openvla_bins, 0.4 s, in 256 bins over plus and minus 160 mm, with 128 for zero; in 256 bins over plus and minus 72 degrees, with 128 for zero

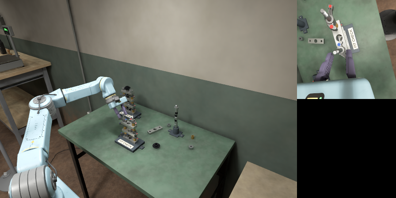R -159 93 1113, 44 90 2, -71 36 -60, 34. Base. Camera 767, -5 -88 -47

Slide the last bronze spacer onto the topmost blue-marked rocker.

140 101 73 127 111 119 120 128 128 128
